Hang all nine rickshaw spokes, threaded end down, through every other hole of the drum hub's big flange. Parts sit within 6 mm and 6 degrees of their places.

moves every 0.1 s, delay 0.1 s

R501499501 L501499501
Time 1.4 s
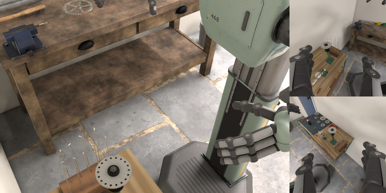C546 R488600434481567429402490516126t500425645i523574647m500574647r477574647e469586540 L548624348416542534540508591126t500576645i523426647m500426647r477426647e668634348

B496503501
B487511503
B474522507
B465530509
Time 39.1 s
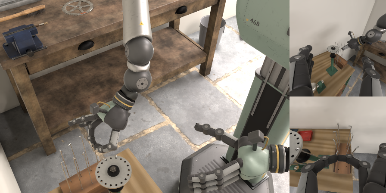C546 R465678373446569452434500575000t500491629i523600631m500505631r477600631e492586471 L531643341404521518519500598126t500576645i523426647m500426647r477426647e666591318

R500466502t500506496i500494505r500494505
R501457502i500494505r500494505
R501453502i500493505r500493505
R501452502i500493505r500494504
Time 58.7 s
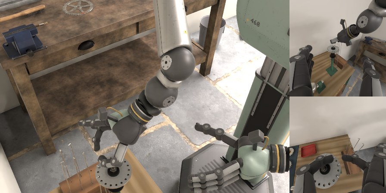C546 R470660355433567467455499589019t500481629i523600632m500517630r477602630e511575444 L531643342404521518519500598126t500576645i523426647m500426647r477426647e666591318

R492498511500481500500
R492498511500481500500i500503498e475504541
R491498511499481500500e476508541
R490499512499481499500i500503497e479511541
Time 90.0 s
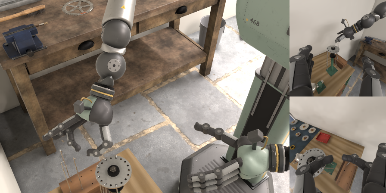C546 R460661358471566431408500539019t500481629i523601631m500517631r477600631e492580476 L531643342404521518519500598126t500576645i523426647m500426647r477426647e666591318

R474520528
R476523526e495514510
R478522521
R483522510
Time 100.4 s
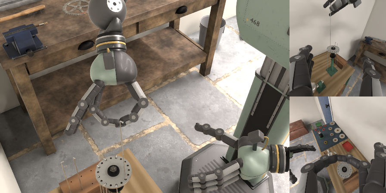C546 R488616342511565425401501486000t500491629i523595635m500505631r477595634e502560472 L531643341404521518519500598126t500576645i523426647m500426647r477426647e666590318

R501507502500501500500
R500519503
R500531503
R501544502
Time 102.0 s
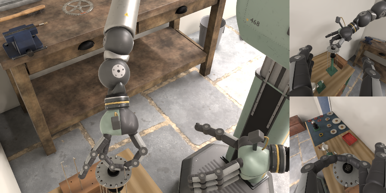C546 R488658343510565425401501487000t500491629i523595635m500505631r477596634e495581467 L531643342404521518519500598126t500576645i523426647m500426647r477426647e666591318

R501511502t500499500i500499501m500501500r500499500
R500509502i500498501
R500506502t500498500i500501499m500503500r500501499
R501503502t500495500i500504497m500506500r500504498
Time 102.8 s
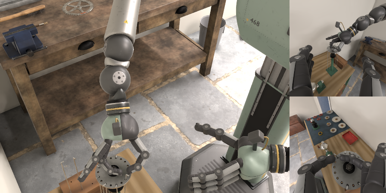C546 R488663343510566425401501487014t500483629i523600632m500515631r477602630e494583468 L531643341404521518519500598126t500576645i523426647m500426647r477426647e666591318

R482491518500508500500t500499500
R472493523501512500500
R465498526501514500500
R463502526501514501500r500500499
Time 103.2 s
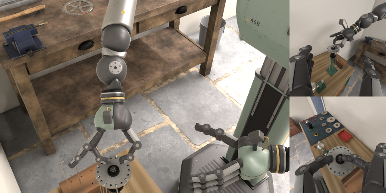C546 R481660349502566425400501498019t500481629i523599632m500517630r477602630e493581473 L531643341404521518519500598126t500576645i523426647m500426647r477426647e666590318

R464508524501511501500
R468514522500506500500r500501499
R471519522500503500500i500504496
R472521522
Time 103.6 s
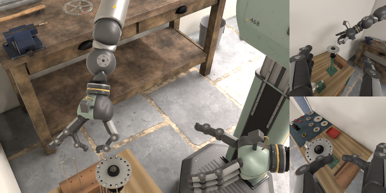C546 R465664359490567426401500514019t500481629i523600632m500518630r477602629e491582480 L531643342404521518519500598126t500576645i523426647m500426647r477426647e666591318

R476522517e497514500
R480522512e498515497
R488519502
R494515493
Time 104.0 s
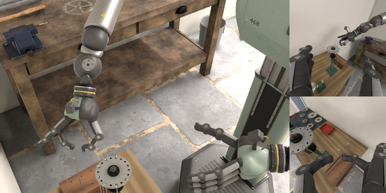C546 R454674366489567426401500515019t500481629i523600632m500518630r477603629e489588482 L531643342404521518519500598126t500576645i523426647m500426647r477426647e666591318

R498510490
R499505491
R499501495
R501500499
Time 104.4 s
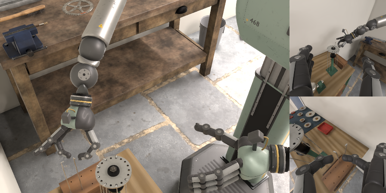C546 R452679362489567427401500515019t500481629i523600632m500518630r477603629e489593478 L531643341404521518519500598126t500576645i523426647m500426647r477426647e666591318

hold
hold
R500499501
hold
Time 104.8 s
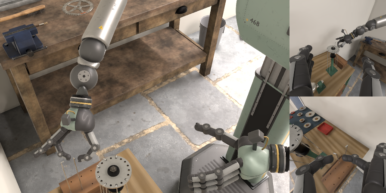C546 R452679362489567426401500515019t500481629i523600632m500518630r477603629e489593477 L531643342404521518519500598126t500576645i523426647m500426647r477426647e666591318

hold
hold
hold
hold
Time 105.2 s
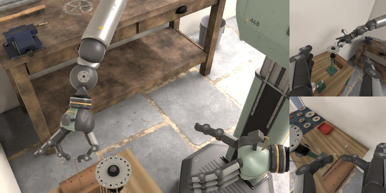C546 R452679362489567427401500515019t500481629i523600632m500518630r477603629e489594477 L531643341404521518519500598126t500576645i523426647m500426647r477426647e666591318

hold
hold
hold
hold
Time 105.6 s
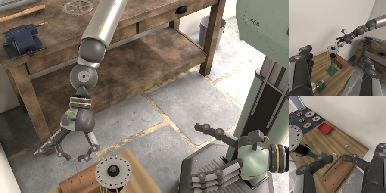C546 R452679362489567426401500515019t500481629i523600632m500518630r477603629e489594477 L531643342404521518519500598126t500576645i523426647m500426647r477426647e666591318

hold
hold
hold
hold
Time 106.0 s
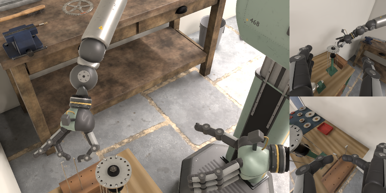C546 R452679362489567426401500515019t500481629i523600632m500518630r477603629e489594477 L531643342404521518519500598126t500576645i523426647m500426647r477426647e666591318

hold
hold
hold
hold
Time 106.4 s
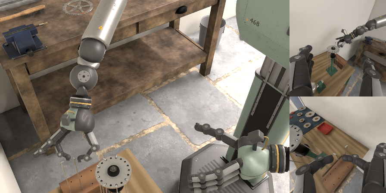C546 R452679362489567426401500515019t500481629i523600632m500518630r477603629e489594477 L531643342404521518519500598126t500576645i523426647m500426647r477426647e666591318

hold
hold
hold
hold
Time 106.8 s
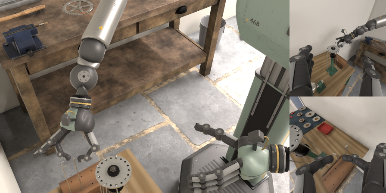C546 R452679362489567426401500515019t500481629i523600632m500518630r477603629e489594477 L531643342404521518519500598126t500576645i523426647m500426647r477426647e666591318

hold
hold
Rt500501500i500503497m500499500
R500499501t500505500m500496500
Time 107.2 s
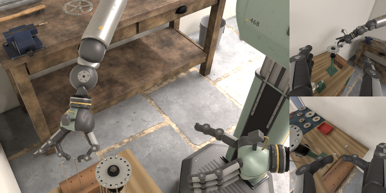C546 R452679362489567426401500515019t500481629i523600632m500518630r477603629e489594477 L531643342404521518519500598126t500576645i523426647m500426647r477426647e666591318

Rm500495500
Ri500503497
Rt500504500m500495500
Rt500503500m500495500
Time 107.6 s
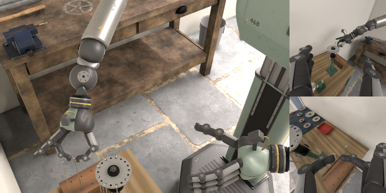C546 R452679362489567426401500515011t500485629i523599632m500514630r477603629e490594476 L531643341404521518519500598126t500576645i523426647m500426647r477426647e666591318

Rt500503500
Rt500504499m500495500
Rm500495500
Rt500504499m500495500
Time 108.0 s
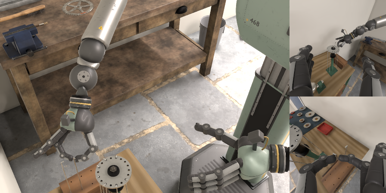C546 R452679362489567426401500515003t500488629i523599633m500509630r477603629e490594476 L531643342404521518519500598126t500576645i523426647m500426647r477426647e666591318

Rt500504500
R500498502t500504500
R500496502t500499500
R501492501t500501498i500503498m500495496r500498502
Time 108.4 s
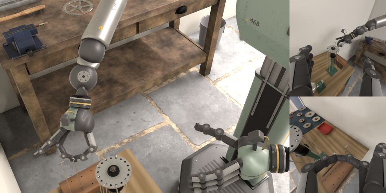C546 R452679362489567426401500515000t500491629i523599633m500506631r477603629e490594477 L531643342404521518519500598126t500576645i523426647m500426647r477426647e666591318

R501481501t500503497i500499500m500491494r500494505
R501470502t500505496i500496503m500490493
R501462502i500494505r500494505
R501458501500499500500t500506496i500494505m500490494r500494505
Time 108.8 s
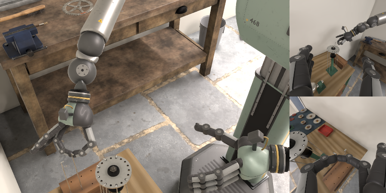C546 R452672362489567426401500515000t500490629i523598633m500505631r477599633e490589478 L531644341404521518519500598126t500576645i523426647m500426647r477426647e666591318

R501456501i500493505r500494505
R501456502500498500500i500494504r500493505
R500456502500497500500i500495503
R500455501500496500500i500495503
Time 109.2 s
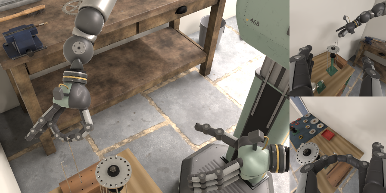C546 R452651362490567426401500513000t500490629i523590639m500505631r477591639e492576482 L531643341404521518519500598126t500576645i523426647m500426647r477426647e666591318

R501456501500495500500i500495503r500496502
R502456501499495500500i500495503r500496502
R507457500499495500500i500496502r500495503
R512455498500495500500r500495503
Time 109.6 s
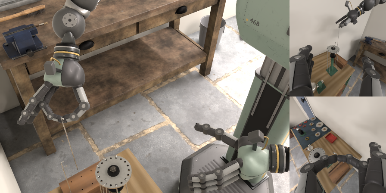C546 R452634361495566425400500507000t500490629i523585642m500505631r477587641e494571483 L531643342404521518519500598126t500576645i523426647m500426647r477426647e666591318

R522456494500495500500
R531457491500495500500i500497501
R539461489500495500500
R543467488500495499500
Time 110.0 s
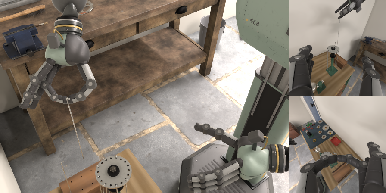C546 R461616358500566425400500500000t500490629i523582643m500505631r477582644e498562483 L531643342404521518519500598126t500576645i523426647m500426647r477426647e666591318

R544478488500495499500i500497501
R543488488499495500500
R537496489499495500500
R531499492500495500500
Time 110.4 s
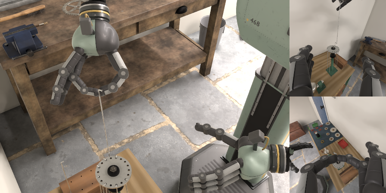C546 R480606352506566425400500492000t500490629i523578645m500505631r477582644e503555481 L531643341404521518519500598126t500576645i523426647m500426647r477426647e666591318

R522500495500496500500
R514500498
R507503500
R502505501
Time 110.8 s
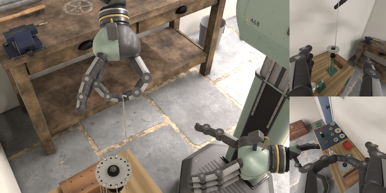C546 R490606349510566425401500487000t500490629i523578645m500505631r477582644e504554480 L531643341404521518519500598126t500576645i523426647m500426647r477426647e666591318

R500507502
R500507502
R500505502
R500502502
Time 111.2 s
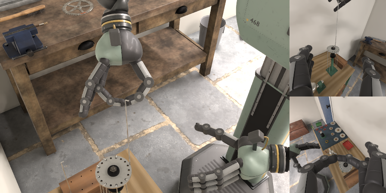C546 R490609349510566425401501487000t500490629i523578645m500505631r477582644e503555479 L531643342404521518519500598126t500576645i523426647m500426647r477426647e666591318

R501500502
hold
hold
hold
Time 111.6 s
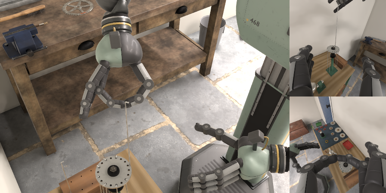C546 R490610349510566425401501487000t500490629i523578645m500505631r477582644e503556479 L531643341404521518519500598126t500576645i523426647m500426647r477426647e666591318

R500499502
hold
R499500501
R499501500
R499505500
R499508501
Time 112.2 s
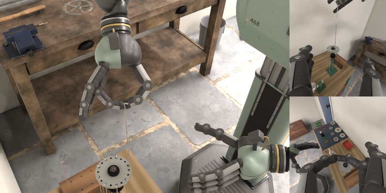C546 R490610348510566425401501487000t500490629i523578645m500505631r477582644e503556479 L531643341404521518519500598126t500576645i523426647m500426647r477426647e666591318

R500510502
R500510502
R500508502
R500504502
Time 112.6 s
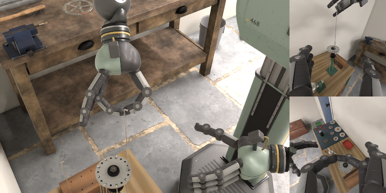C546 R490615348510566425401501487000t500490629i523578645m500505631r477582644e502558478 L531643341404521518519500598126t500576645i523426647m500426647r477426647e666591318

R501501502
hold
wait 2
Ri500507497r500504497
Rr500507496
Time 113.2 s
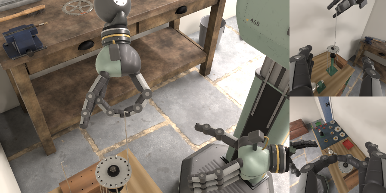C546 R490616348510566425401501487000t500490629i523578645m500505631r477582644e501559478 L531643341404521518519500598126t500576645i523426647m500426647r477426647e666591318

Ri500507497
Ri500507496r500507496
Ri500507496r500506496
Ri500507496
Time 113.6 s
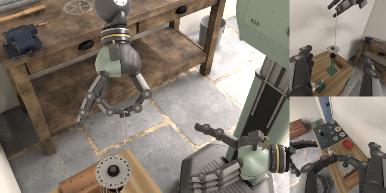C546 R490616348510566425401501487000t500490629i523585642m500505631r477589640e501559478 L531643341404521518519500598126t500576645i523426647m500426647r477426647e666591318

Ri500506496r500504497
Ri500506496r500504497
hold
hold
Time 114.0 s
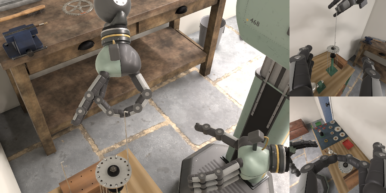C546 R490616348510566425401501487000t500490629i523593637m500505631r477594636e501559478 L531643341404521518519500598126t500576645i523426647m500426647r477426647e666591318

R500502502
R500507502
R500518503e497507497
R501531503e494512496
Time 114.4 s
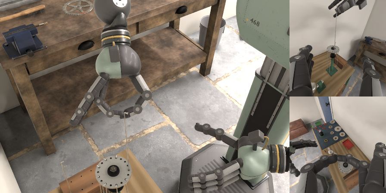C546 R490617348510566425401501487000t500490629i523596635m500505631r477596635e501559478 L531643341404521518519500598126t500576645i523426647m500426647r477426647e666591318

R501543502e491519494
R500549502e489524493
R500554503e489528492
R501551503499500500500e491527492
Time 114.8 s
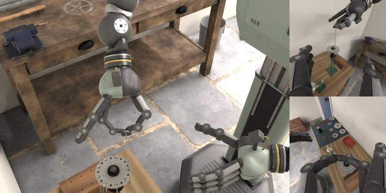C546 R490635348510566426401501487000t500490629i523596635m500505631r477596635e498566476 L531643341404521518519500598126t500576645i523426647m500426647r477426647e666590318

R502545503
R502535503
R500523503
R500511502
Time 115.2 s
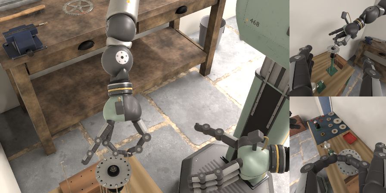C546 R490655349510566425401501487000t500490629i523596635m500505631r477596635e494576474 L531643341404521518519500598126t500576645i523426647m500426647r477426647e666591318

hold
hold
hold
hold
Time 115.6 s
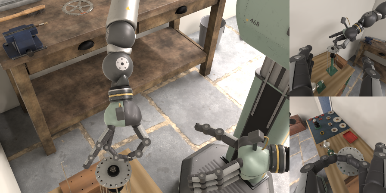C546 R490658349510566425401500487000t500490629i523596635m500505631r477596635e494578473 L531643341404521518519500598126t500576645i523426647m500426647r477426647e666591318

R500504501t500505497i500502499m500492495r500503498
R500509501t500502499i500501500m500497499r500501499
R500511502t500499500m500501500r500499500
R500510502i500499501
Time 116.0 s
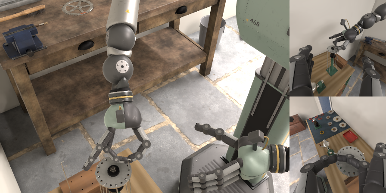C546 R490661349510566425401500487000t500490629i523597634m500505631r477597634e494579472 L531643341404521518519500598126t500576645i523426647m500426647r477426647e666591318

R500506502t500498500m500502500
R500502502t500496500i500502498m500505500r500503498
Rt500493500i500504497m500508500r500504497
R500497503t500491500m500511500r500505496
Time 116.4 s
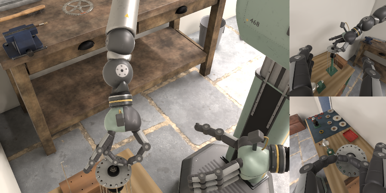C546 R490664349510566425401500487002t500488629i523596635m500508631r477597634e493581472 L531643341404521518519500598126t500576645i523426647m500426647r477426647e666591318

R499493506500502500500t500492500r500504497
R496490508500505500500i500504496m500505500r500504497
R492491508500510500500i500504496
R490495507500514500500t500500501
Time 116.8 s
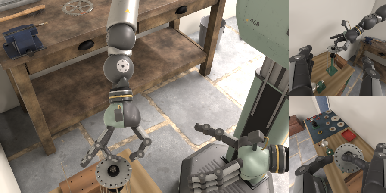C546 R488661351506566425400500492019t500480629i523599633m500517631r477602629e493580474 L531643341404521518519500598126t500576645i523426647m500426647r477426647e666591318

R488497506500517500500t500501500i500502498
R486498505500518500500
R486499505500518500500
R486500505500518500500i500505495
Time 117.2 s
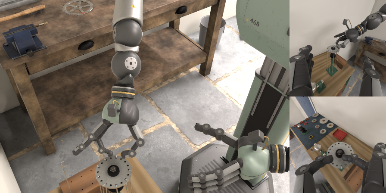C546 R482660353487566426402500517019t500480629i523597634m500517631r477603629e493578475 L531643341404521518519500598126t500576645i523426647m500426647r477426647e666591318

R487500505500518500500
R487499505500518500500
R487499504500518500500
R485500504500519500500
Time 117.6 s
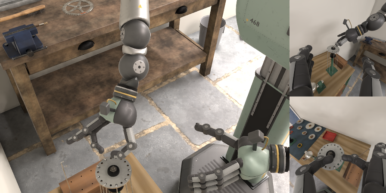C546 R476660354468566432410501543019t500481629i523597634m500517631r477603629e494577473 L531643341404521518519500598126t500576645i523426647m500426647r477426647e666591318

R485500504500518500500
R485501505500517500500
R481505507500514501500
R477511509500510501500
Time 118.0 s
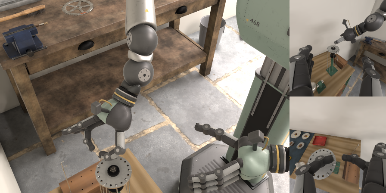C546 R468661356451565442424501565019t500481629i523598634m500517631r477603629e496578466 L531643341404521518519500598126t500576645i523426647m500426647r477426647e666591318

R472517511500505500500e498510496
R468521512e495513502
R467523511e492522505
R472523509500500500500e491529506
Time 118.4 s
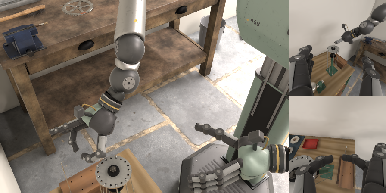C546 R455669360447565446428500570019t500481629i523598634m500517631r477603629e495582466 L531643342404521518519500598126t500576645i523426647m500426647r477426647e666590318

R478520503e494528500
R484517497e499521492
R490511493
R492506493
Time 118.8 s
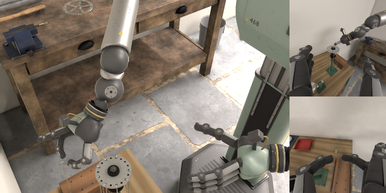C546 R446678359447566446428500570019t500481629i523598634m500517631r477603629e493593465 L531643342404521518519500598126t500576645i523426647m500426647r477426647e666591318

R495502496
R498501500
hold
R500499502
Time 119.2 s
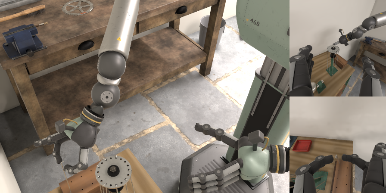C546 R444679358447566446428500570019t500481629i523598634m500517631r477603629e494594464 L531643341404521518519500598126t500576645i523426647m500426647r477426647e666591318

hold
hold
hold
hold
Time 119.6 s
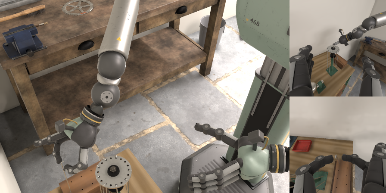C546 R444679358447566446428500570019t500481629i523598634m500517631r477603629e494594464 L531643341404521518519500598126t500576645i523426647m500426647r477426647e666591318

hold
hold
hold
hold
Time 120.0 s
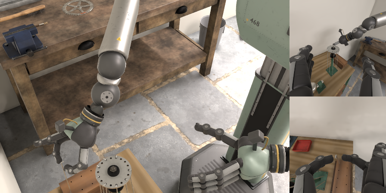C546 R444679358447566446428500570019t500481629i523598634m500517631r477603629e494594464 L531643341404521518519500598126t500576645i523426647m500426647r477426647e666591318

hold
hold
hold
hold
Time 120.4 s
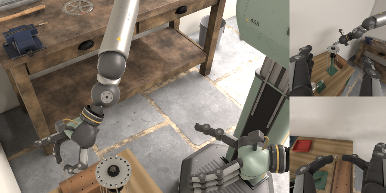C546 R444679358447566446428500570019t500481629i523598634m500517631r477603629e494594464 L531643341404521518519500598126t500576645i523426647m500426647r477426647e666591318

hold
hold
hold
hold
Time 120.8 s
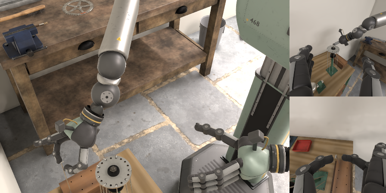C546 R444679358447566446428500570019t500481629i523598634m500517631r477603629e494594464 L531643341404521518519500598126t500576645i523426647m500426647r477426647e666591318

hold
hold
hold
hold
